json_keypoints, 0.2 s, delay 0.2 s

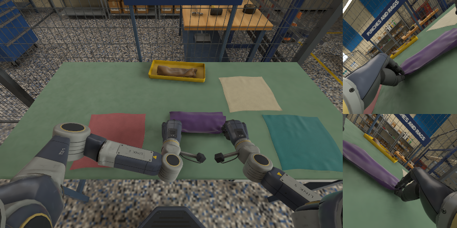R 469 -239 874, 54 0 -84, 84 7 54, 0, tips 16 36 125, 21 50 125, 6 48 126, -12 47 121, -28 49 109. L 470 -20 876, 54 0 -84, -84 7 -54, 0, tips 15 -39 125, 20 -52 126, 2 -48 126, -12 -46 122, -28 -49 109. Base. Head 0 52. Camera 108 -1 1455, 61 0 -79, 0 -100 0
{"right": {"points": [404.8, -239.0, 975.2, 461.1, -239.5, 868.7, 477.9, -238.2, 879.4], "thumb": [16.4, 36.0, 124.5], "index": [21.1, 49.7, 125.5], "middle": [6.5, 48.2, 125.9], "ring": [-12.5, 47.0, 121.1], "little": [-27.6, 49.0, 109.3]}, "left": {"points": [405.2, -19.4, 976.6, 461.8, -19.1, 870.4, 478.6, -20.6, 881.2], "thumb": [14.6, -38.6, 124.8], "index": [20.0, -51.9, 126.0], "middle": [2.0, -47.7, 125.8], "ring": [-12.4, -46.4, 121.7], "little": [-28.0, -49.2, 109.4]}, "base": [0.0, 0.0, 0.000], "head": [-0.001, 0.909]}

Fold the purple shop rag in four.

{"right": {"points": [403.9, -239.3, 974.7, 460.0, -239.9, 868.2, 477.1, -238.5, 879.1], "thumb": [18.7, 68.7, 109.5], "index": [18.9, 30.3, 116.3], "middle": [4.8, 38.2, 120.0], "little": [-27.5, 49.2, 109.3]}, "left": {"points": [403.2, -19.4, 975.8, 460.3, -18.9, 869.8, 477.0, -20.3, 880.7], "thumb": [19.5, -72.0, 108.5], "index": [19.5, -33.4, 117.7], "middle": [4.7, -38.4, 120.8], "ring": [-12.4, -47.2, 121.7], "little": [-27.9, -50.0, 109.4]}}
